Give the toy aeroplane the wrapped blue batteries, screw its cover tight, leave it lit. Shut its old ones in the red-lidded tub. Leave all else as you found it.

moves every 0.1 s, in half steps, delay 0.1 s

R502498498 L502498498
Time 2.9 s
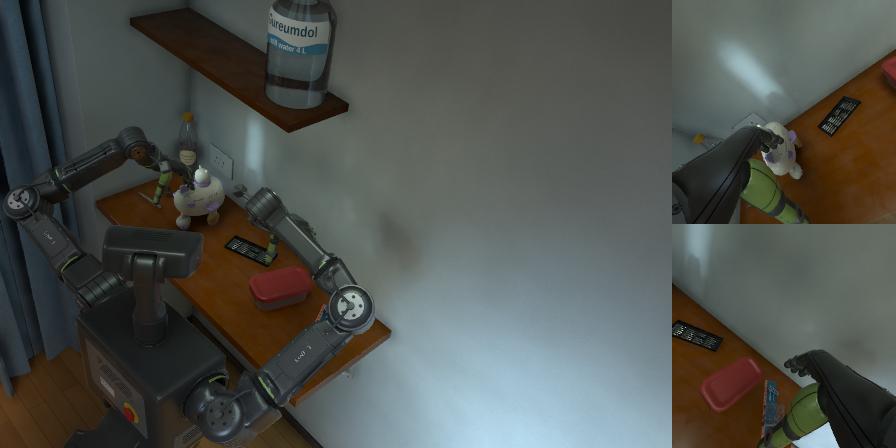C539 R507755532499600500567500574096t515488623i521606624m504606625r487607622l472604602e542728460 L426772595501600500434500425096t515512623i521394624m504394625r487393622l472396602e348755546

R502492498 L502492498
R500480498e498482502 L500478498e500484500
R499462496e498464502 L500462498e500468500
R501450496e498454500 L502450498e500454500
R502448498e496454501 L502448498e500450498
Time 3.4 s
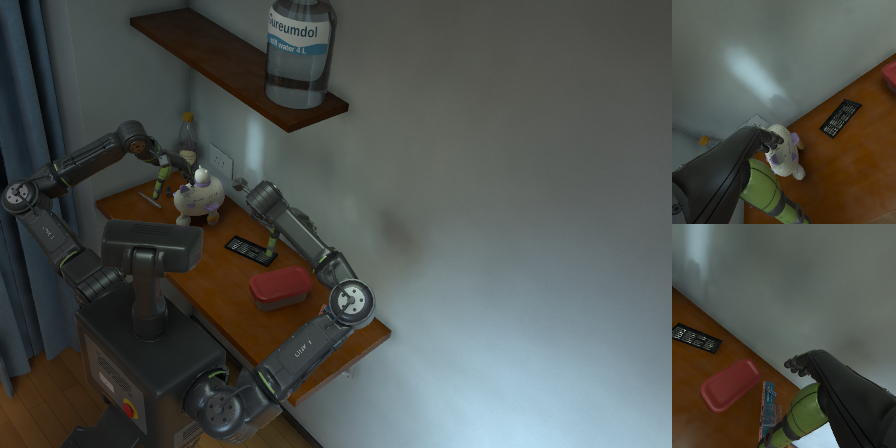C539 R507750532499600500567500575096t515488623i521606624m504606625r487607622l472604602e541724460 L425766595501600500434500425096t515512623i521394624m504394625r487393622l472396602e348751545

R502454498e496456503 L502452498e500456500
R500464498e500460502 L500462498e500470502
R500478498e502470502 L500476498e499486504
hold
hold
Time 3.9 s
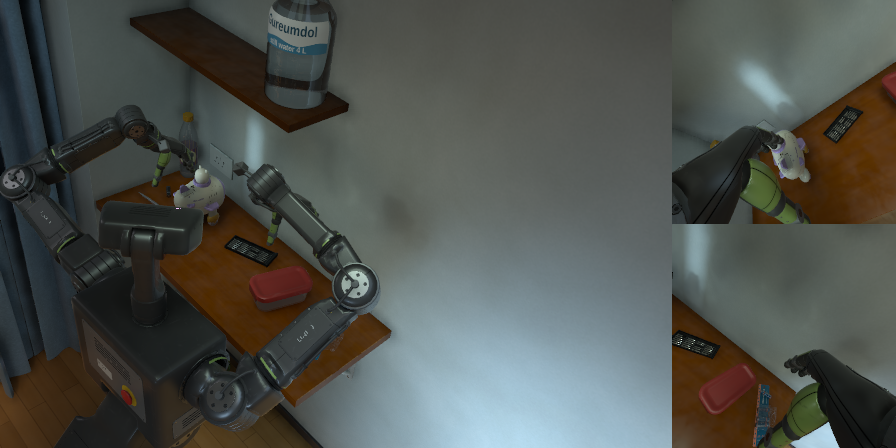C539 R507740533499600500567500574096t515488623i521606624m504606625r487607622l472604602e541713460 L426756596501600500434500425096t515512623i521394624m504394625r487393622l472396602e348740546

L501498496
hold
hold
B496501498
B484505492
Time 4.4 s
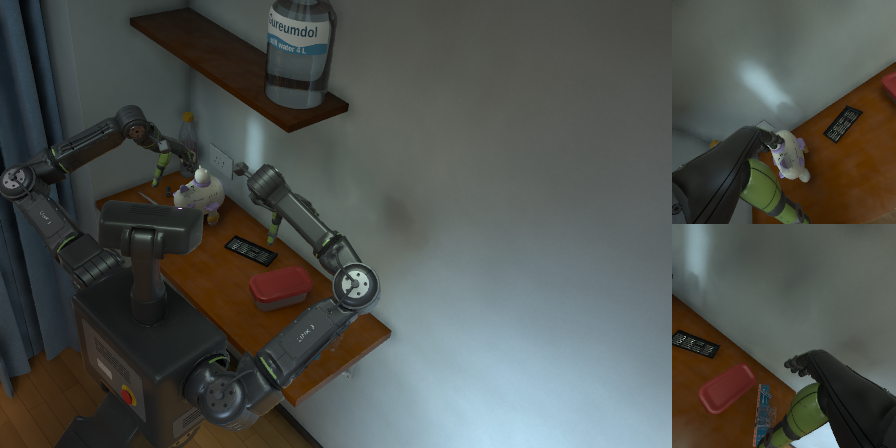C539 R507741533499600500567500574096t515488623i521606624m504606625r487607622l472604602e542713460 L426757595501600500434500425096t515512623i521394624m504394625r487393622l472396602e348740546

B470511485
B460515481
R486492490 B459515481
B466512484
B481506491
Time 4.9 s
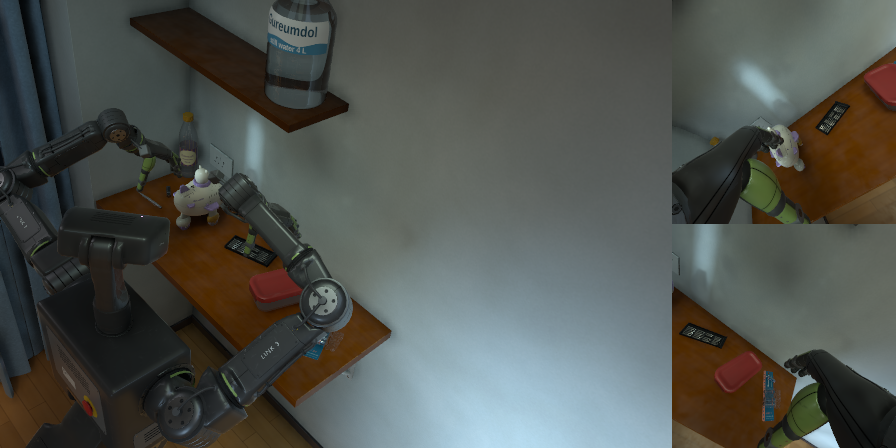C539 R493740519500600500571500571096t515488623i521606624m504606625r487607622l472604602e527713447 L416756587502600500430501429096t515512623i521394624m504394625r487393622l472396602e339741543

hold
hold
hold
hold
hold
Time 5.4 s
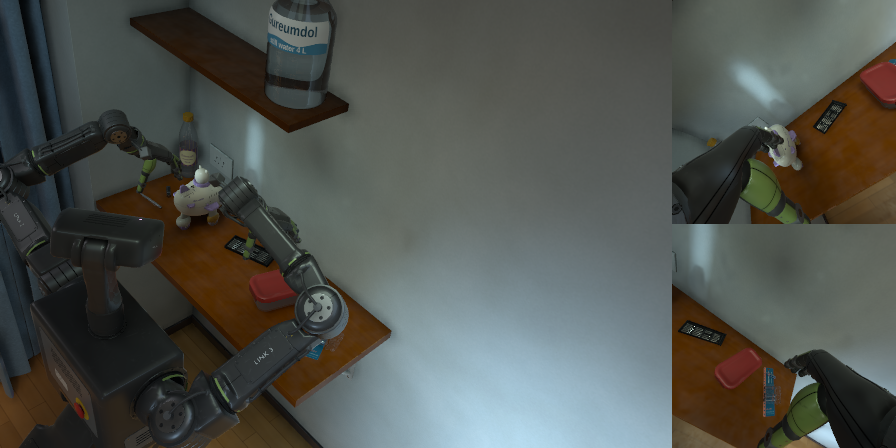C539 R495741518499600500572501570096t515488623i521606624m504606625r487607622l472604602e524714443 L418757587500600499429500430096t515512623i521394624m504394625r487393622l472396602e336739542

hold
hold
hold
hold
hold
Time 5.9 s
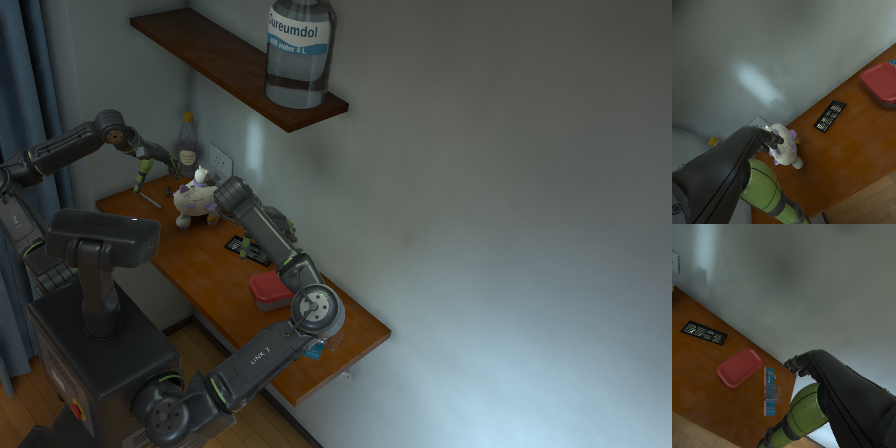C539 R493741518499600500572500570096t515488623i521606624m504606625r487607622l472604602e523713443 L417757586501600500429500430096t515512623i521394624m504394625r487393622l472396602e336740542

hold
Li501500500r500511501l500502501
Li502500500m501500500r500542494l502524507
Lm502500500r502564467l506554496
Li502500500r503553448l507562468
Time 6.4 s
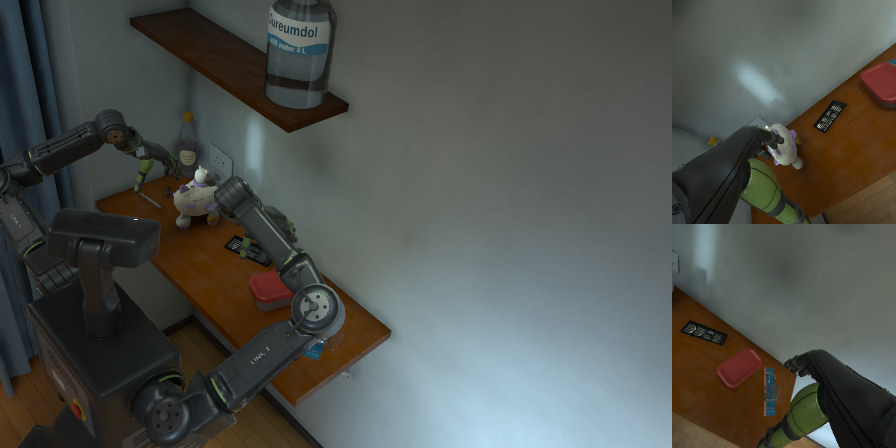C539 R493741518499600500572500570096t515488623i521606624m504606625r487607622l472604602e523713443 L417757586501600500429500430096t515512623i522395624m504394625r487421621l473409608e336740542

Lr502525453l504539454
Ll501512464
Lr500500492l501500485
Lr500500497l501500497
Rt500499500i500502499 Ll501500498
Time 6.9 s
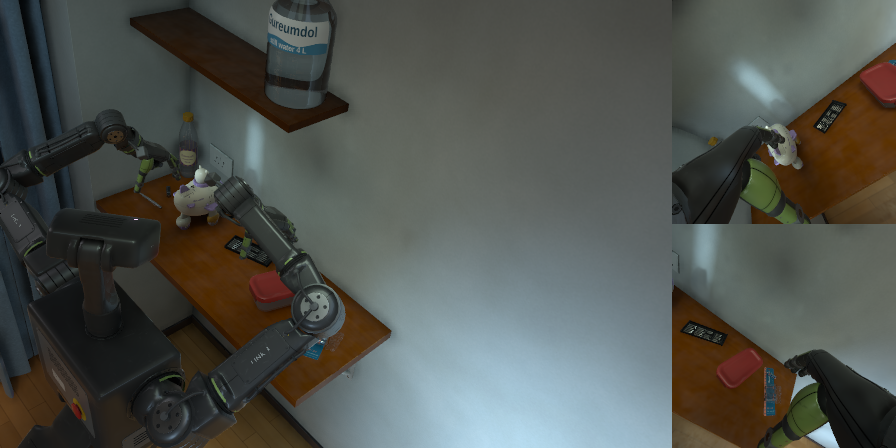C539 R493741518499600500572500570096t515488623i521606624m504606625r487607622l472604602e523713443 L417757586501600500429500430096t515512623i524395624m506394625r490460568l478461563e336740542

Rt500492497i500509496m500505498r500502499
Rt500484491i500518489m500514492r500510495l499505497 Ll500500498
Rt500479486i500521486m500518488r500518489l499510493 Ll500500498
Rt499483486i500517486m500518486r500519487l498517485
Rt498491491m500512490r500511490l499513488
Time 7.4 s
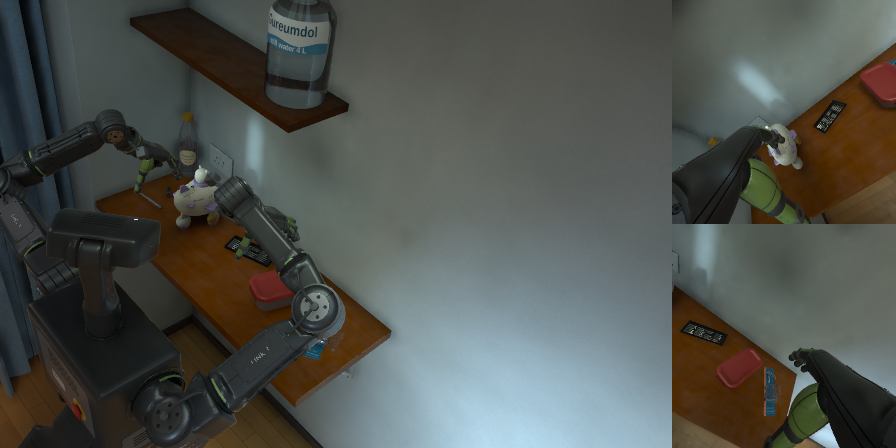C539 R493741518499600500572500570096t515470613i521623614m504621616r487619615l471611598e523713443 L417757586501600500429500430096t515512623i524395624m506394625r490460566l478461561e336740542

Rm500507494r500508492
Rt501499498l500505495
Rt502500500i500498501m500499501r500501499l500502497
R485516506497500519500t502504505i500494505m500495505r500496504l501497503e500502502
R463542520493498550500t500504505l501497504e510526513
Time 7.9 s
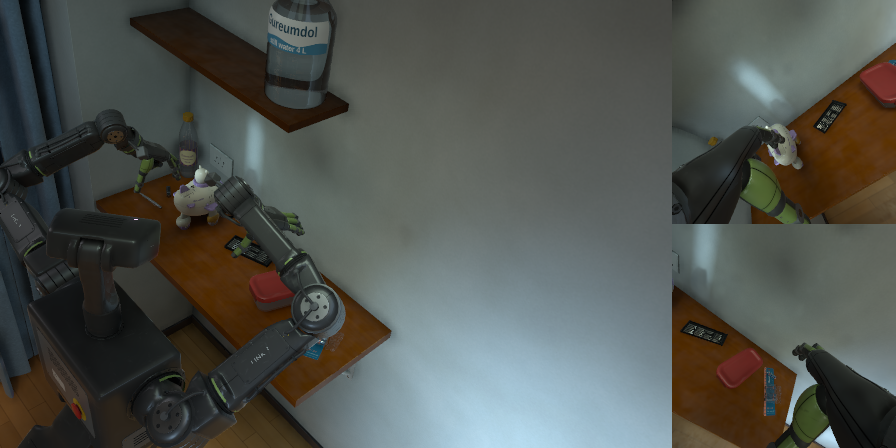C539 R493741518498600500572502570096t515464607i521629608m504630609r487629605l470622587e523713443 L417757586501600500429500430096t515512623i524395624m506394625r490460566l478461560e336740542

R448560528492498570500t500504504i500495504m500494504r500496504l501498502
R444564533491498576500t500504503i500496504m500495504r500495504l500499501
R446554532491502576500t500504502i500497502
R448536532493508576500t500503502l500501499
R448524530493510574500i500497501m500498500
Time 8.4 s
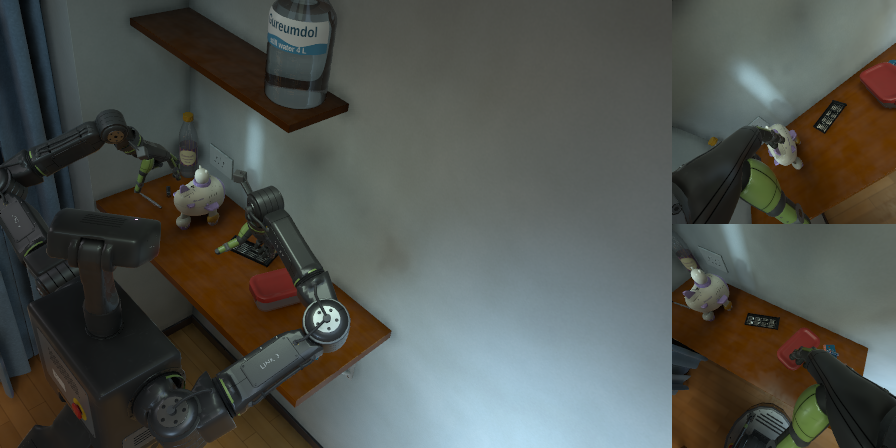C539 R477755526438578492554550568096t515471613i521621614m504622616r487622612l472617592e528729449 L417757586501600500429500430096t515512623i524395624m506394625r490460566l478461560e336740542

R448520530491512574500t500509505i500493503m500496501
R455514535491514574500t500501500i500500501m500499500
R467506539491518572500t500508504i500496502m500498501
R474498542490522570500t500496498i500504498m500502499
R474496542488522571500
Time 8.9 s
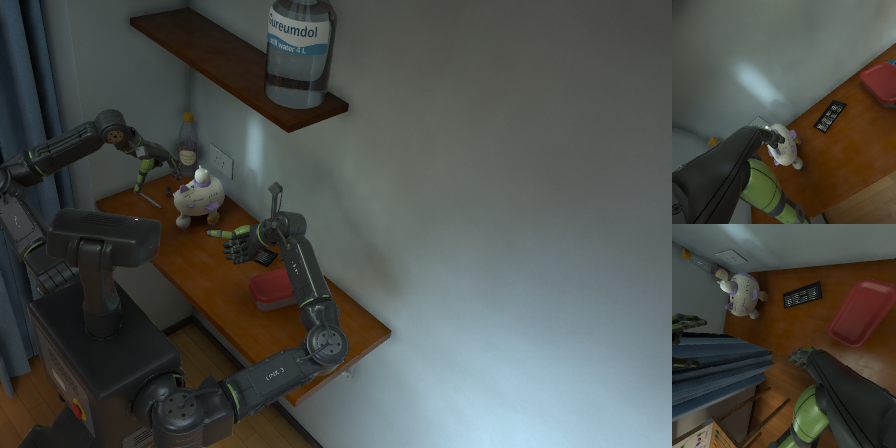C539 R464757537402520500516581557096t515477616i521617617m504619617r487622612l472617592e530754454 L417757586501600500429500430096t515512623i524395624m506394625r490460566l478461560e336740542

R481496545486524571500
R492496552486526569500
R496496555484528567500
R498498555484530567500
R500500555482530567500
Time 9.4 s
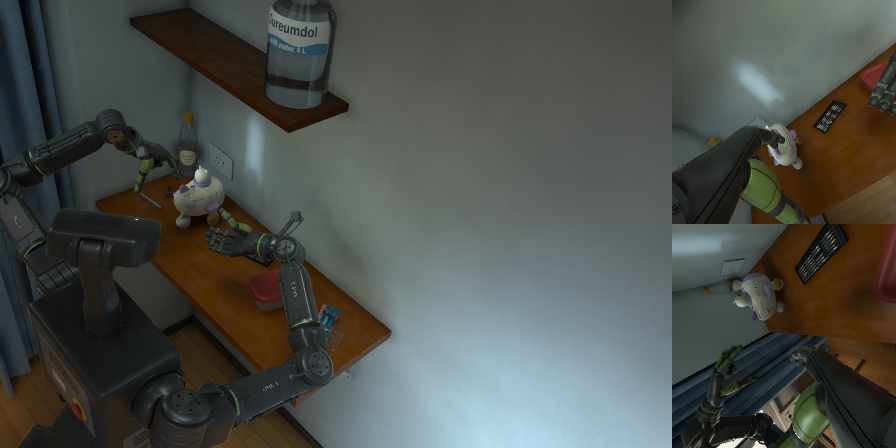C539 R461755553413458525473584547096t515473614i521620615m504621616r487622612l472617592e524776457 L417757586501600500429500430096t515512623i524395624m506394625r490460566l478461560e336740542

R504500556480530566500
R506502556479532564500
R506504554479534564500
R505504550477532564500e465528511
R505504548475532564500
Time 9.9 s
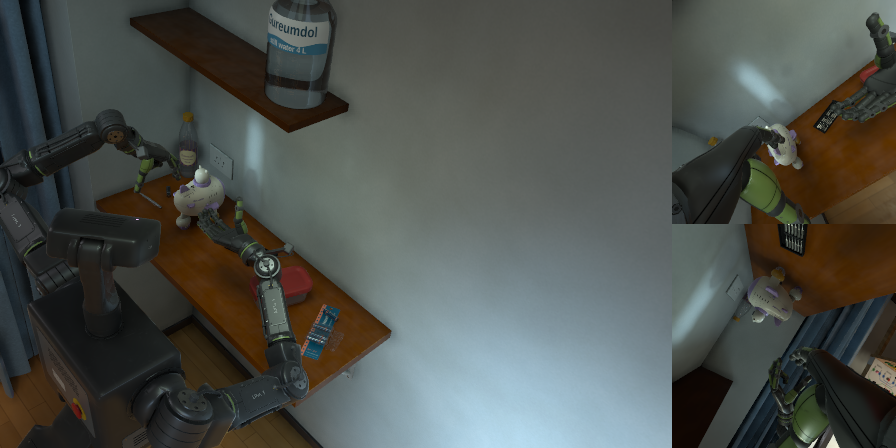C539 R464755570462426556439565546096t515473614i521620615m504621616r487622612l472617592e513792459 L417757586501600500429500430096t515512623i524395624m506394625r490460566l478461560e336740542

R505506544475534562500
R503504536475534562500
R506502527475532562500e484474529
R509502521473532563500e497450533
R516504512473532563500e503432536
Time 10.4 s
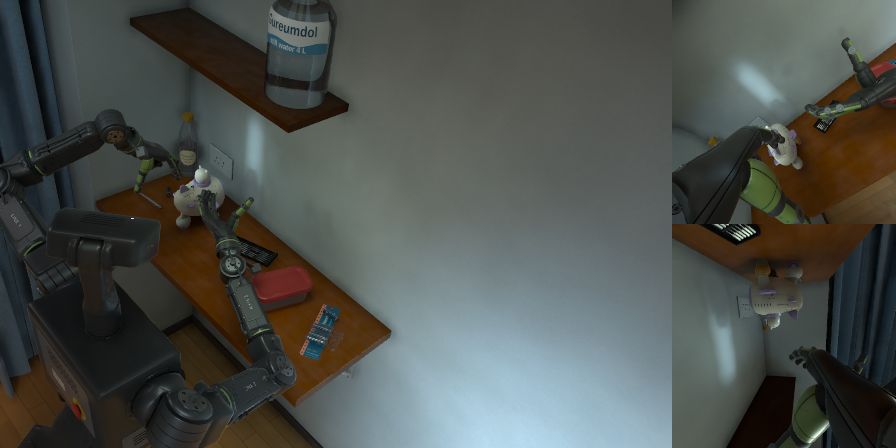C539 R468757582526438574424535555096t515473614i521620615m504621616r487622612l472617592e505793465 L417757586501600500429500430096t515512623i524395624m506394625r490460566l478461560e336740542

R521512505471532563500e503422536
R530520499469532561500e503420532
R535528493467532560500e502420526
R543536488465532560500e503420520
R548544483463530560500e506420513
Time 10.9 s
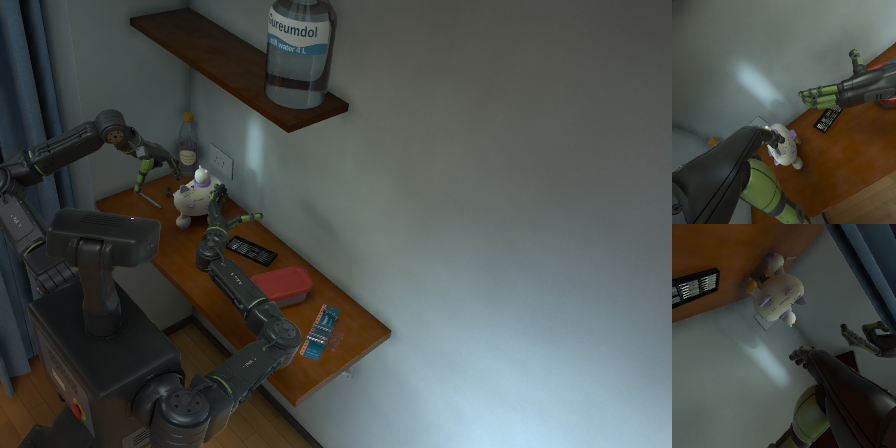C539 R477764583570488570431510571096t515473614i521620615m504621616r487622612l472617592e507773473 L417757586501600500429500430096t515512623i524395624m506394625r490460566l478461560e336740542

R551552478458528559500e512424502
R557558473458526559500e517446493
R558560467458524559500e521464489
R555560461457520561500e526474484
R552552456459518563500e531472477 Le500506502
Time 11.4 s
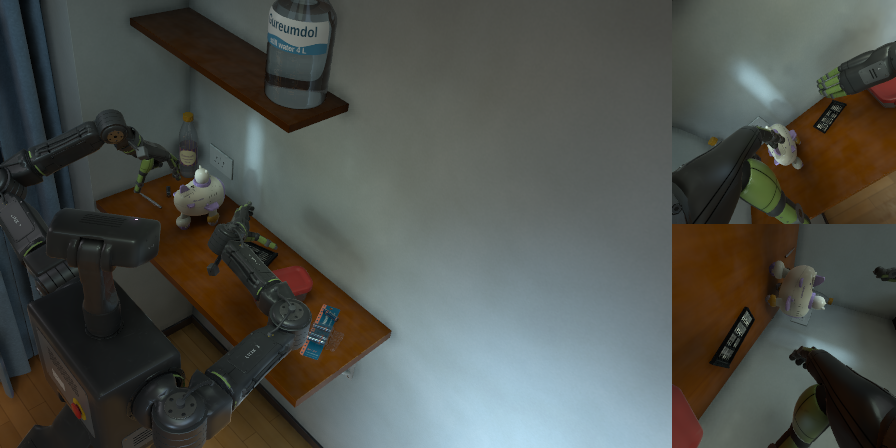C539 R492782575574551544446505584096t515473614i521620615m504621616r487622612l472617592e511757472 L417757586501600499429500430096t515512623i524395624m506394625r490460566l478461560e336740541

R549544450461516565500e532476473 Le500504502
R545532447463512566500e534498471
R540518443466510568500
R535506440468508570500
R532490441472506571500
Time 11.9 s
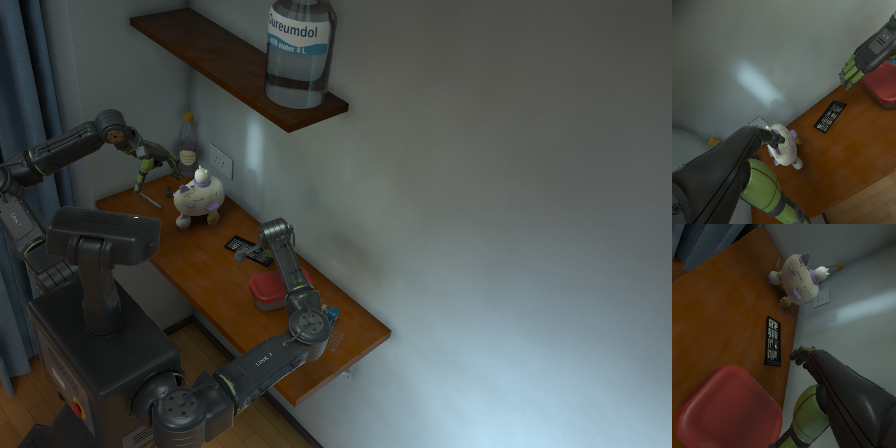C539 R503794560530595511454504588096t515473614i521620615m504621616r487622612l472617592e521755464 L417757586501600500429500430096t515512623i524395624m506394625r490460566l478461560e336740542

R521484454482504553500
R509492476492502526500
hold
hold
hold
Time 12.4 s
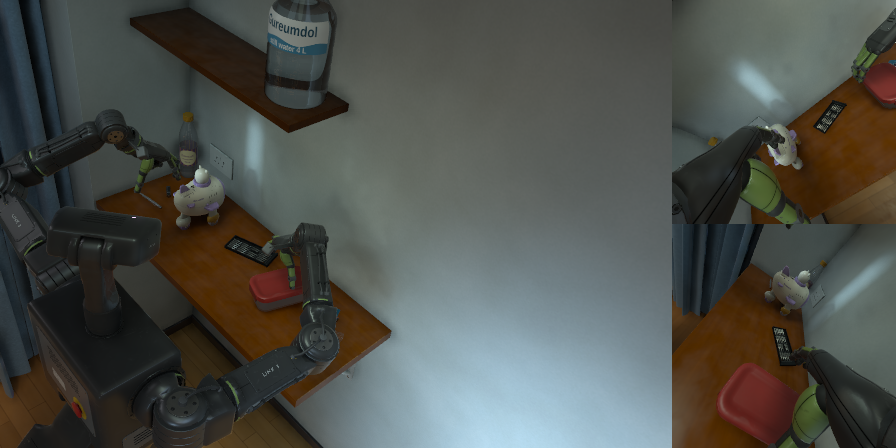C539 R505792553499600500455500589096t515473614i521620615m504621616r487622612l472617592e526759459 L417757586501600500429500430096t515512623i524395624m506394625r490460566l478461560e336740542

hold
R501496496
hold
R501496496
hold
hold
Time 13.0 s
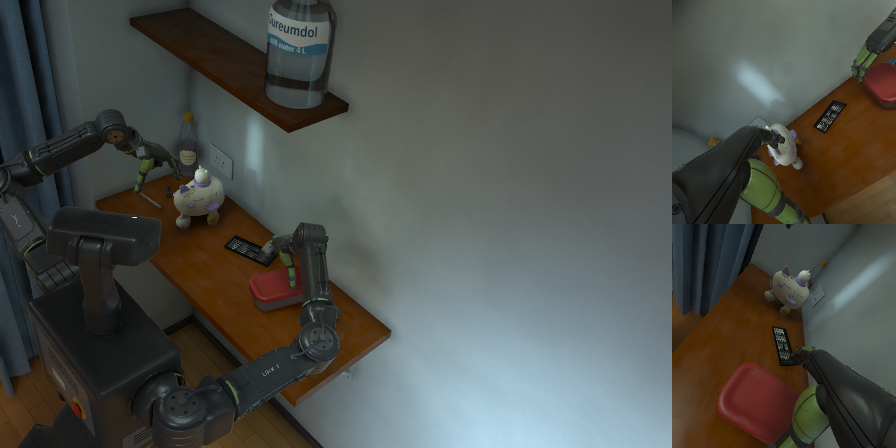C539 R506792553500600500455500589096t515473614i521620615m504621616r487622612l472617592e526759459 L417757586501600500429500430096t515512623i524395624m506394625r490460566l478461560e336740542

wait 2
Le497490492
Le494480487
L500506500500498500500
L505546509502490500500
L515590518502482498500e511596531
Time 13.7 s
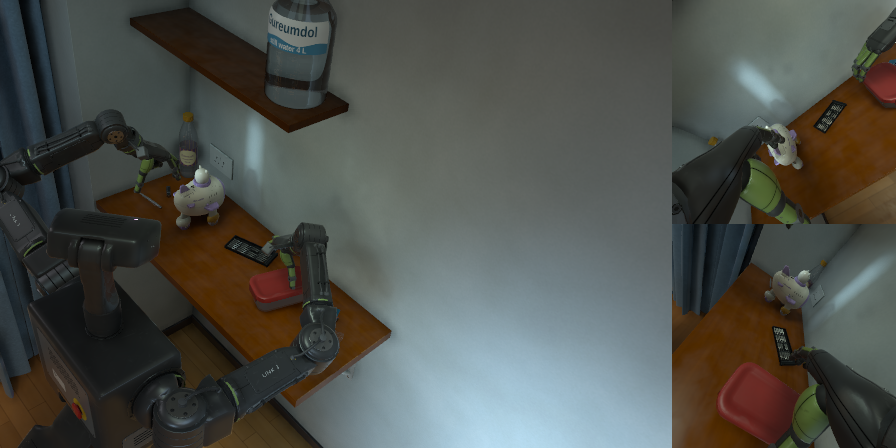C539 R506792553500600500455500589096t515473614i521620615m504621616r487622612l472617592e526760459 L417757586501600500429500429096t515512623i524395624m506394625r490460566l478461560e335738540

L527606516503478495500e523616535
L538604510505478495500e524602523
L546598497505478493500e524594515
L555588490506476489500e534594513
L566584480506474485500e544594512
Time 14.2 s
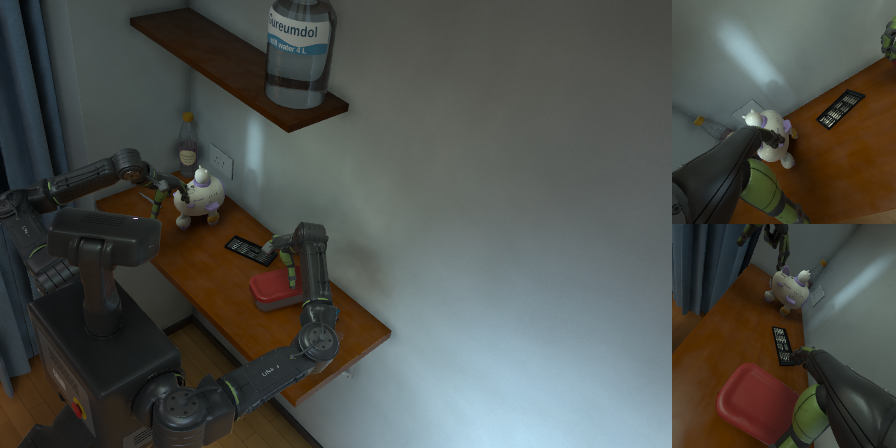C539 R506792553500600500455500589096t515473614i521620615m504621616r487622612l472617592e526759459 L425784590505600503444505418096t515512623i524395624m506394625r490460566l478461560e340763547

L575576473505474481500e552592508
L579566464505472477500e561594503
L582556455504468473500e570598495
L583548445503466469500e579598484
L582540439503464465500
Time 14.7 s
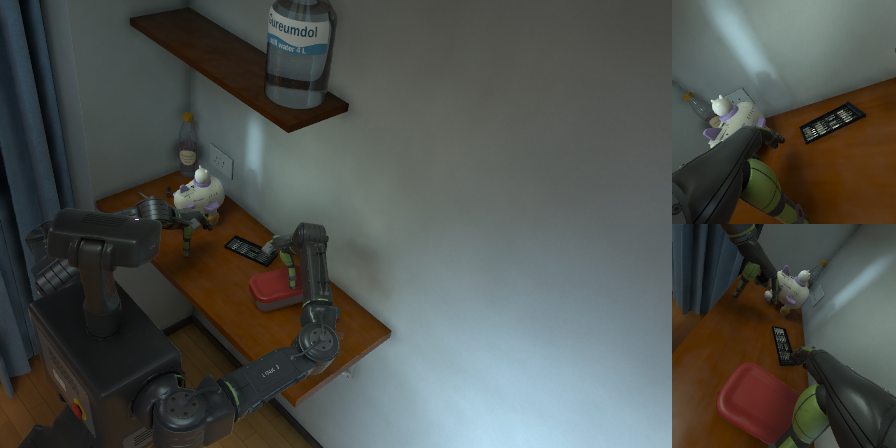C539 R506792553500600500455500589096t515473614i521620615m504621616r487622612l472617592e526760459 L446803582524597510469517406096t515512623i524395624m506394625r490460566l478461560e356789548

R499498496 L579532432500462462500
L576526424500460458500
L569518419499460452500
L558510416500462447500e570576425
L548502414500466445500e557564421
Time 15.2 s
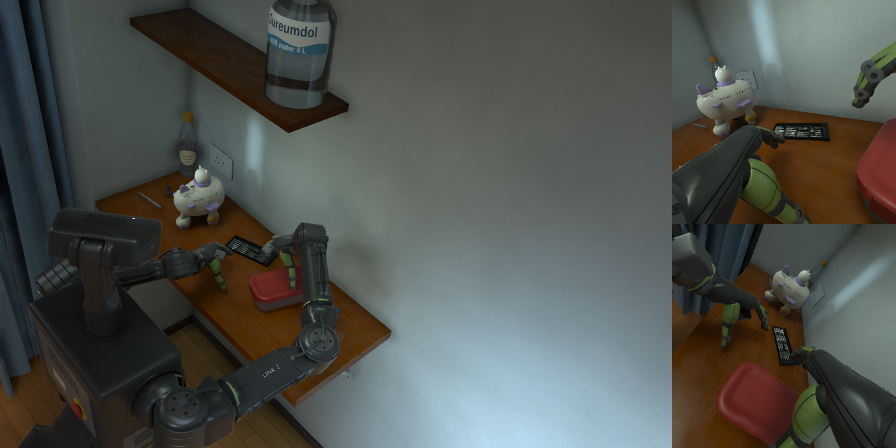C539 R506792553500600500455500589096t515473614i521620615m504621616r487622612l472617592e526759459 L469811563553582522511519403096t515512623i524395624m506394625r490460566l478461560e379815536

L540494415500468443500e546554416
L530486415499472441500e533546412
L521484422500478445500e521536422
L511488454501488465500
hold
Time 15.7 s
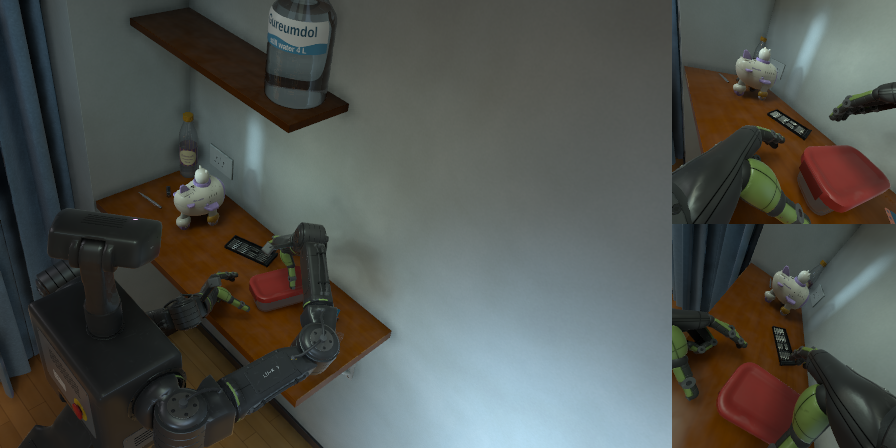C539 R506792552500600500455500589096t515473614i521620615m504621616r487622612l472617592e526759459 L479807541579546539543502410096t515512623i524395624m506394625r490460566l478461560e391829513

hold
L498498500
hold
hold
hold
hold
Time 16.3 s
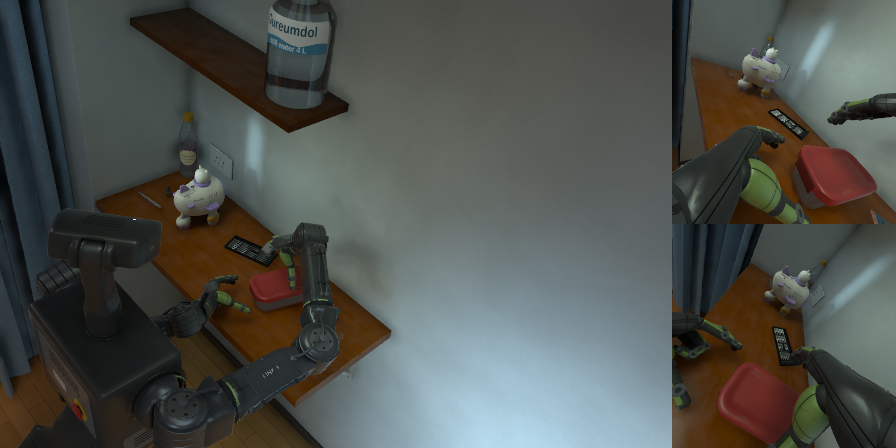C539 R505792553500600500455500589096t515473614i521620615m504621616r487622612l472617592e526759460 L480807540581542541545500411096t515512623i524395624m506394625r490460566l478461560e391830512

hold
hold
R498498498
L500496498
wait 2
R500500498 L504500497
R500514498 L521504505
R502532498500502500500 L540508512
R504540499 L545512517
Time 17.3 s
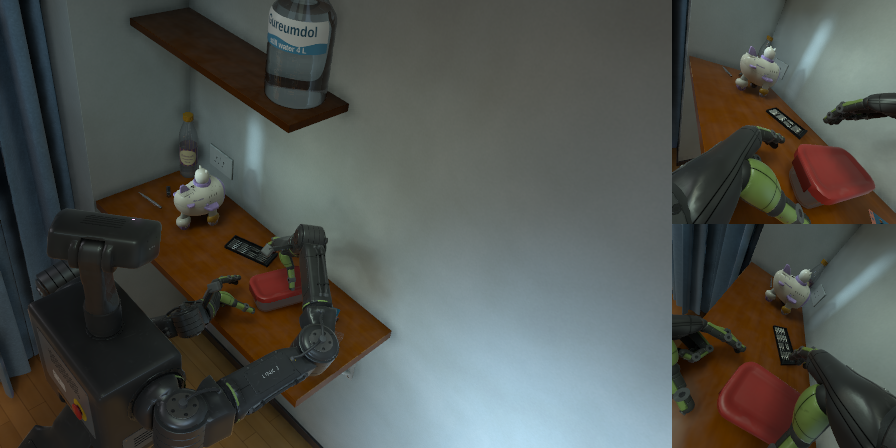C539 R505794553500600500455500589096t515473614i521620615m504621616r487622612l472617592e525760460 L483807541581542541545500411096t515512623i524395624m506394625r490460566l478461560e392830512

R502536500e501512496 L543512516
R500530498e501510496 L534512513500498500500
R499526496 L528512510
R497526496 L524512511
R498522498 L522510511e514496510
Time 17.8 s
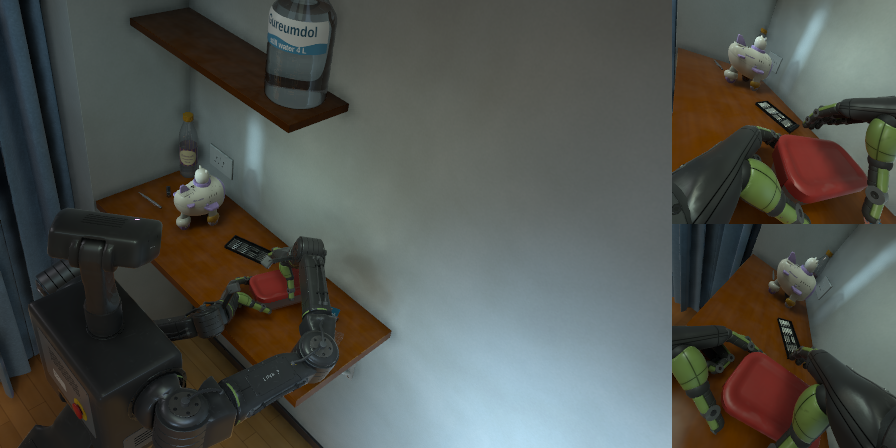C539 R506804553500600500456500590096t515473614i521620615m504621616r487622612l472617592e526765458 L493811545581542541546500411096t515512623i524395624m506394625r490460566l478461560e400829512

L513506506
R500502498 L504500501
hold
Lt500495501i500507501m500505500
Li500508501
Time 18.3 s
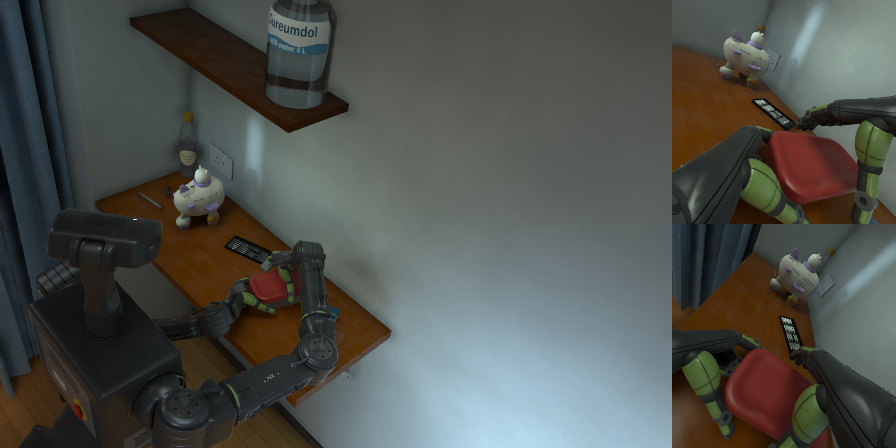C539 R506806553500600500456500590096t515473614i521620615m504621616r487622612l472617592e526767458 L496812546581542541545500411096t515512623i524395624m506394625r490460566l479461560e402828513

Li500507501m500505500
Lt500493500i500505500m500505500
Li500505500m500505500
Lt500494500m500505500
Lt500494500i500505500m500505500
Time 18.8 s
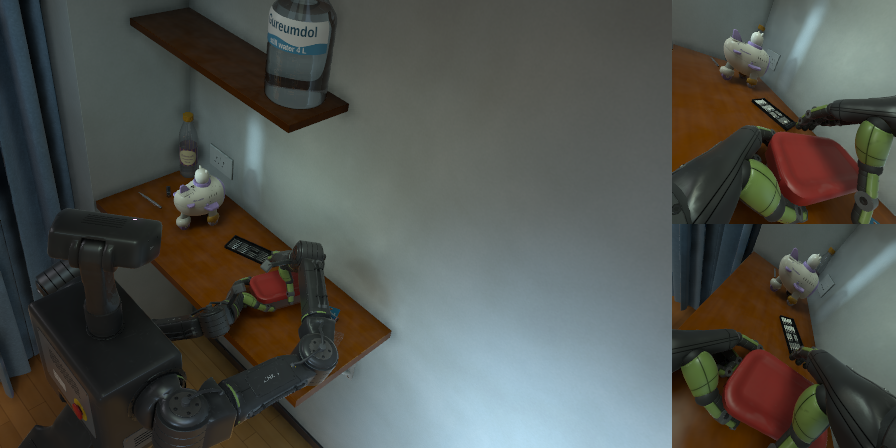C539 R506806553500600500456500590096t515473614i521620615m504621616r487622612l472617592e526767458 L496812546581542541545500411083t515502624i523406625m506403625r490460566l479461560e402828513

Lt500493500i500505500m500505500
Lt500498500i500505500m500505500
Li500501500m500505500
Lm501505500
Lm501505500
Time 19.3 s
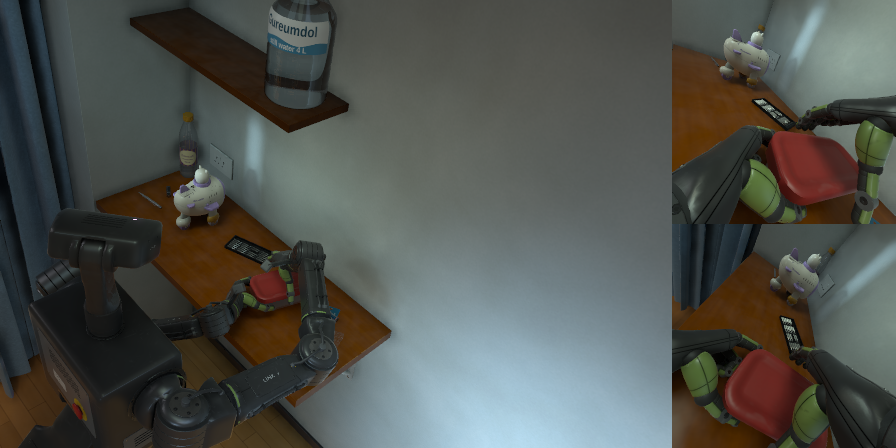C539 R506806553500600500456500590096t515473614i521620615m504621616r487622612l472617592e526767458 L496813546581542541545500411075t515500624i523409625m506410625r490460566l479461560e402828513

Lt500497500m501500500
Lt501477500i500511500m500509499r500499498l500500498
Lt502456494i499521499m499519497r500500497
Lt504443486i498530497m499528494l501500497
Rt500503502i500496503m500496503r500495504l500495505 Lm499527493r500500497
Rt500505503 Lt505444484i498531496m499529493r500500497l501499497
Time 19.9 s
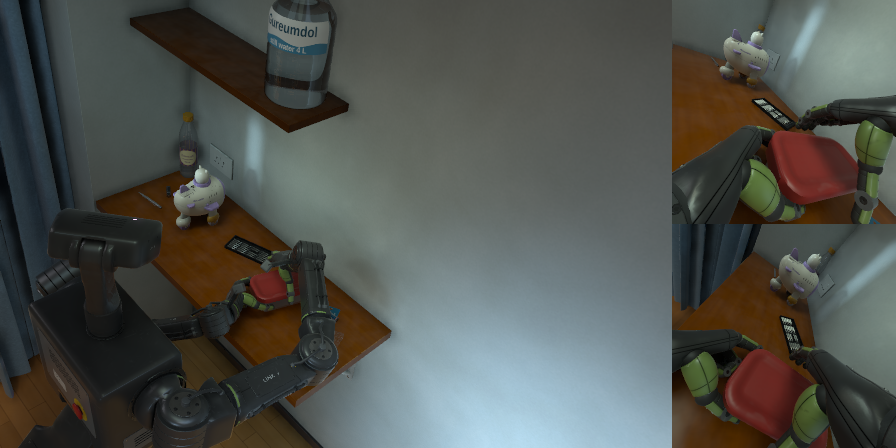C539 R506806553500600500456500590096t515473614i521620615m504621616r487622612l472617592e526767458 L496813546581542541545500411070t515496624i523411625m506412625r490460564l479461558e402828513

Rt500505503i500496503m500496503r500495504l500495504
Ri500496503m500496503r500494504l500493505 Lr500500497l500500498
Rt500502501i500496503m500496503r500494503l500491506 Ll500500498
Rt500502501i500495503m500495503r500494503
Rt500503501i500494503m500495503r500494503l500496502 Lr500499497l500499498
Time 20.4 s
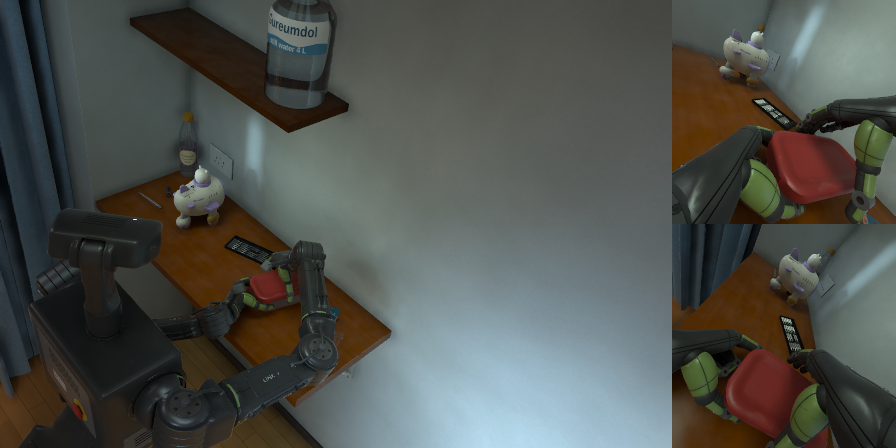C539 R506806553500600500456500590096t515479618i521614620m504614621r488612619l472603603e526767458 L496813546581542541545500411069t515496624i523411625m506412625r490460560l479460554e402828513

Rt500503502i500494503m500495503l500496502
Rt500503502i500496503m500495503r500496502
Rt500504502i500497502m500495502r500495501l500502499 Lr500499499l500499498
Rt500505503i500496502m500495501
Rt500505503i500499501m500495501r500495500
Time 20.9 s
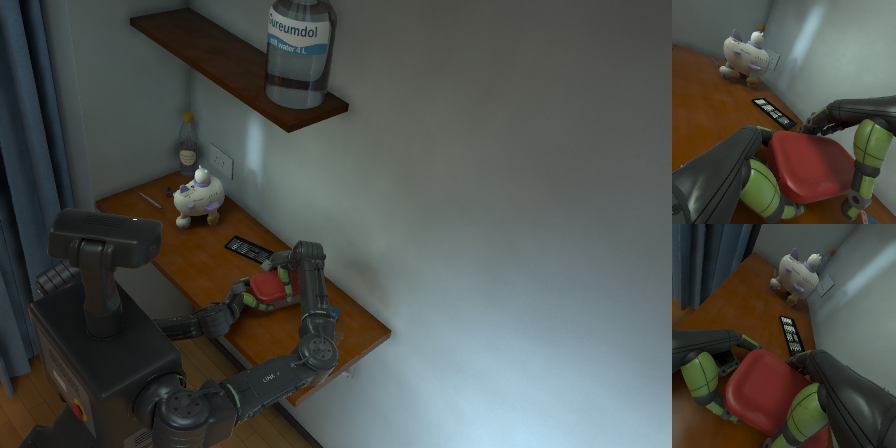C539 R506806553500600500456500590096t515484621i521608623m504607625r488605622l472600604e526767458 L496813546581542541545500411069t515496624i523411625m506412625r490459557l478459552e402828513

Rt500504502m500494500r500495500 Lr500499499
Rt500506502m500495500r500495500l500503498
Rm500495500r500501500
Rt500508502i500494502m500498500r500499500
Rt500529504i500483504m500491500r500495501l500502499
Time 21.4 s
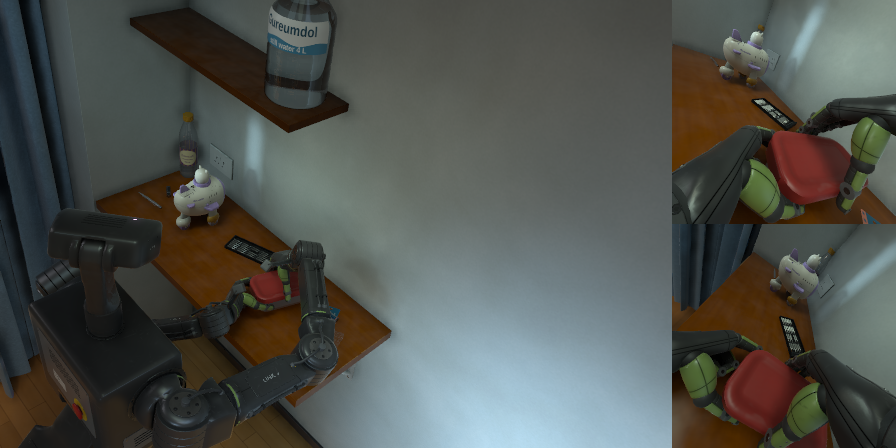C539 R506806553500600500456500590096t515488623i521607624m504601625r488602621l472604602e526767458 L496813546581542541545500411069t515496624i523411625m506412625r490458556l478458551e402828513

Rt502550501i499472505m500485500r500493501
Rt502557497i499469504m500482500r500492501l500499500
Rt502559497i499467504m500480499l500497502
Rt502560497l500498501
Ri500467504r501492501l500501500
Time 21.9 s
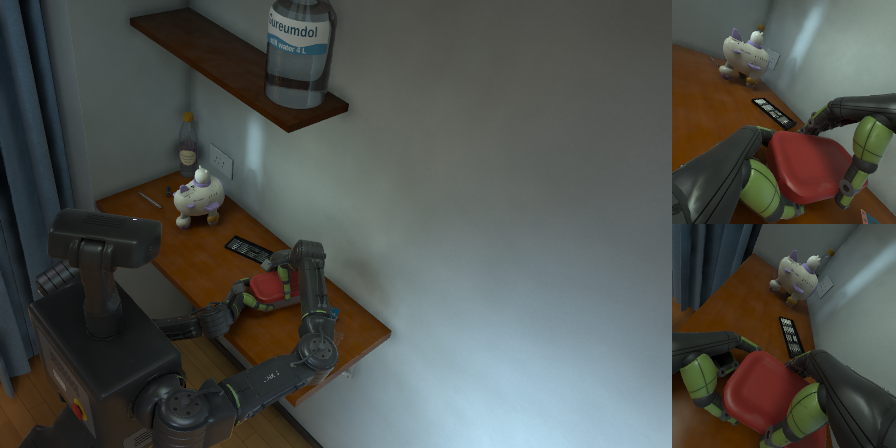C539 R506806553499600500456500590096t515491624i520604625m504600625r487600622l472604602e526766458 L496813546581542541545500411069t515496624i523411625m506412625r490458556l478458551e402828513

Ri500468504l500498501
Ri500468504l500496502
hold
Rl500496502
Rl499496502
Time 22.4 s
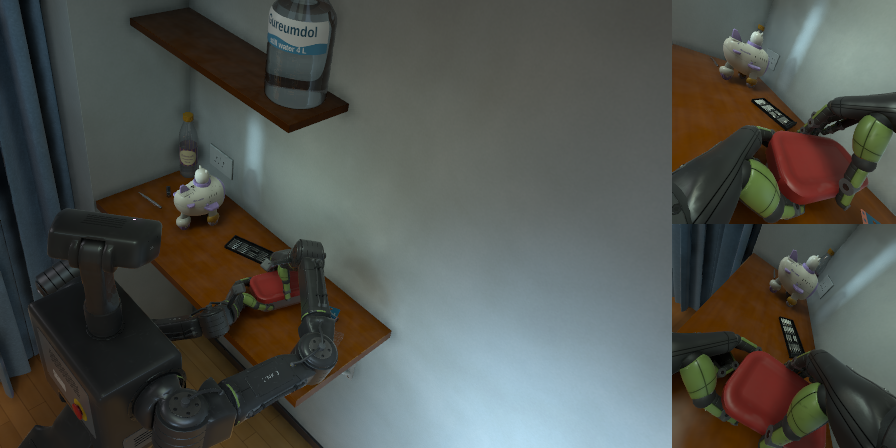C539 R506806553499600500456500590096t515491624i521603625m504599625r488600622l473597606e525766459 L496813546581542541545500411069t515496624i523411625m506412625r490458556l478458551e402828513

hold
R500498498
R500492498r500493501l500501499
R501488496
R501484496
R502482498 L498500498
R500480498
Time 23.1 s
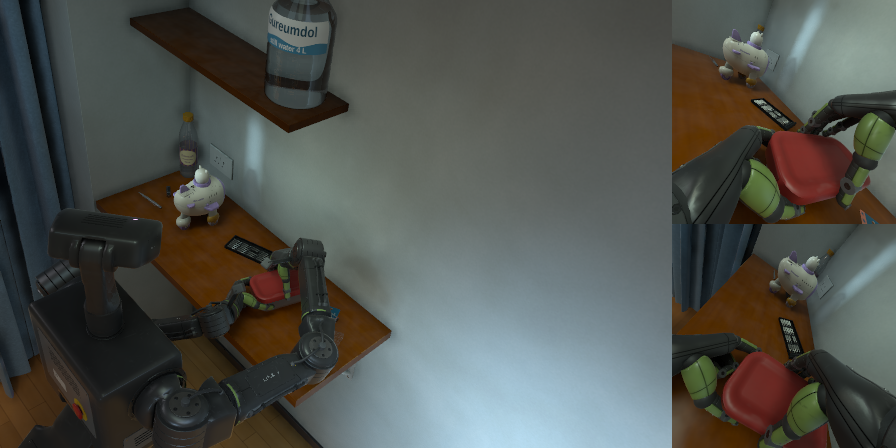C539 R506804553499600499456500590095t516491624i521603625m504599625r487600622l473592608e526766459 L496812546581542541545500411069t515496624i524411625m506412625r490458556l478458551e402828513

R500478498
R502474498i499473503r500493501
R503474493t503537490i500477499m501488499r500495500l499502499 Lt510443484i497528496m498528493r499499500
R505460493t504526478i500459487m501471495r500496499l500496501
R500466498t505530475i499458481m501460493r500496499
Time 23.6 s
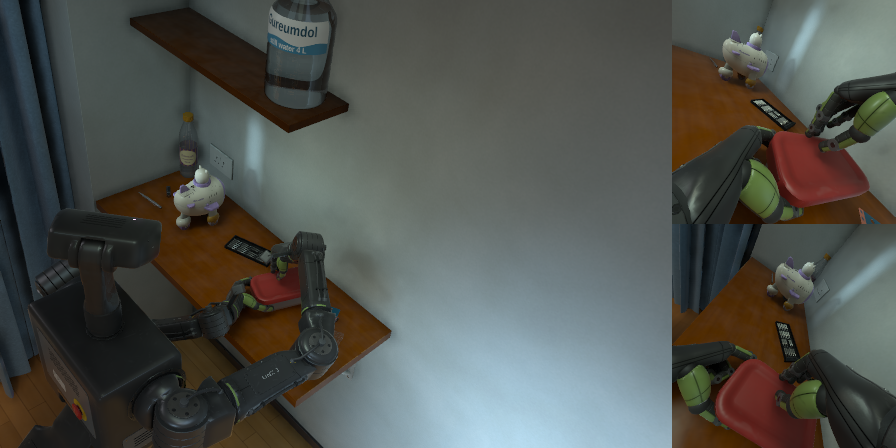C539 R506799553500600500456500590013t517550621i520574629m504581624r487592623l473591608e526763459 L496812546581542541545501411069t514497624i524412625m506413625r490458556l478458551e401828513

Rt497479508i501495499m499483502r500501499l499500500
Ri500497501m499505504r500496500l499500499
Rt497481509i499496500m499502504r500496500l499501499 L500498498
R500498498t499494503i499494500l499500499
Rm500494500r500496500l499502499
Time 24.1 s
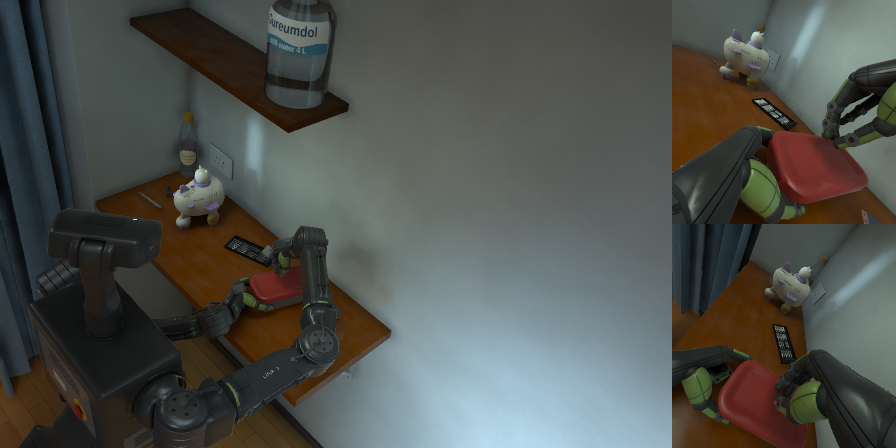C539 R506795553500600500456500590006t515539624i521559626m504560626r488587622l473584611e526761459 L496813546581542541545500411069t516496624i523411625m506413625r489457556l478458551e402828513

Rt500503500i500494500m500495499r500495500l499503498
Rt500503500i500495499l499508498
R498500498t500503500r500495500
Rt501511496i499492497m500496499r500489500
Rt504530485i498482492m501491496r500478500l500501500
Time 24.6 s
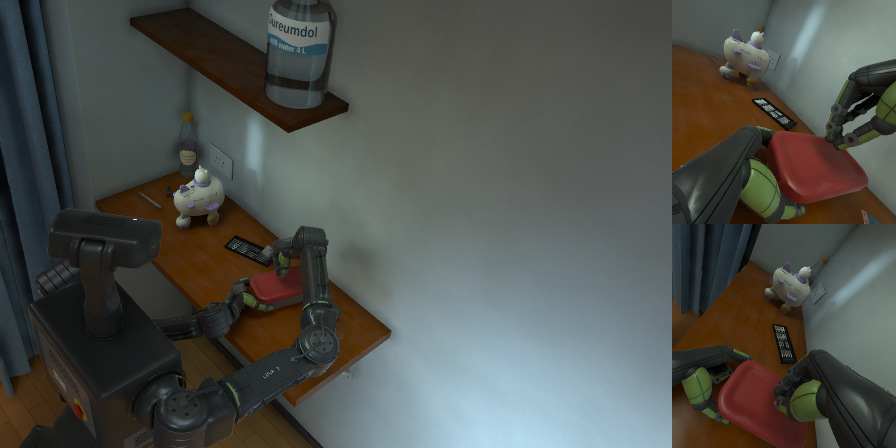C539 R506795553500600500456500590000t515541625i521552626m504551625r488580622l472588610e526761459 L496813546581542541545500411069t516496624i523411625m506413625r489457556l478458551e402828513

Rt504531483i498481491r500473500
Rt503521490i498486494m500495497r500480499l501500500
Rt502512494i498491496m500497498l500501500
Rt501499500i500502501m499508502r499507502l500505498
R500500498t500466504i503533503m498539504r496539503l500512495
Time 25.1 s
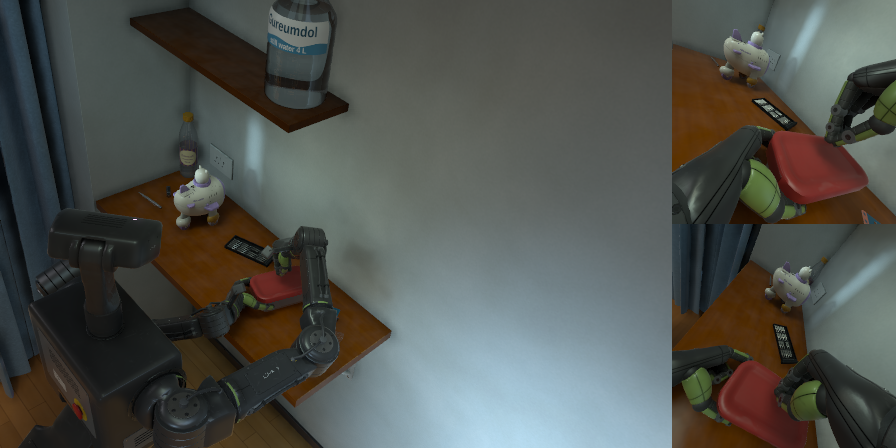C539 R506795553500600500456500590000t514545623i519552626m504549625r488552622l472589609e526761459 L496813546581542541545500411069t516496624i523411625m506413625r489457556l478458551e402828513

Rt498436497i502562494m499562497r497562494l496525485
R500500498t498434491i501561489m500558491r500557489l497525484
Rt498454487i499538488r502531490l499517488
Rt499480490i498517491m501517491r503514493l502508493
R498512498t502493496i498506496r502506496l502504496
